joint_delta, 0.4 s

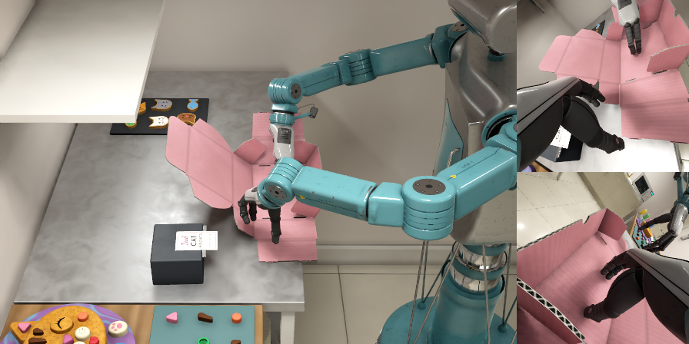R joints 71 20 -63 78 82 -67 -50, 551 -21 898, 18 2 -98, -6 100 1, 68, tips 14 7 125, 20 91 125, 4 90 125. L joints 104 48 -103 80 111 -51 -28, 587 245 964, -3 4 -100, -60 80 5, 76, tips 15 -1 124, 22 -92 125, 4 -92 125. Torso joints 282. Base. Camera 572 1429 2015, 2 -80 -60, -100 -2 0

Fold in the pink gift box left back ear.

R497499495494496500497505t501496500i500501500m500501500 L410368530268540507387500i500500500m500500500 B500500500
